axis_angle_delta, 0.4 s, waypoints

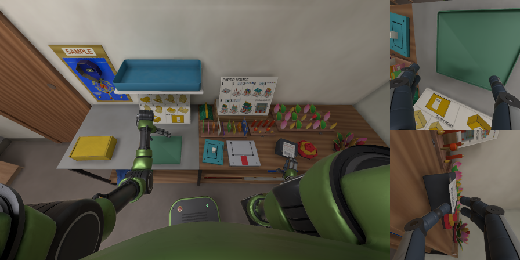R 340 -677 868, 86 -49 -12, 10 -6 99, 18, tips 0 -18 145, 12 17 147, -12 17 147. L 578 195 923, -3 -39 -92, 6 92 -39, 126, tips 0 75 145, 12 -74 147, -12 -74 146. Base. Head -6 57. Camera 102 -8 1725, 54 -5 -84, -10 -99 0

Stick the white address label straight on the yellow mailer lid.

right position: 2.6 -1.5 -1.3; rotation: -0.51 -0.86 -0.01 2.7; thumb: 0.0 0.0 0.0; index: 0.0 0.0 0.0; middle: 0.0 0.0 0.0
left position: 0.0 0.0 0.0; thumb: 0.0 0.0 0.0; index: 0.0 0.0 0.0; middle: 0.0 0.0 0.0
base: 0.0 0.0 0.0
head: 0.1 0.0
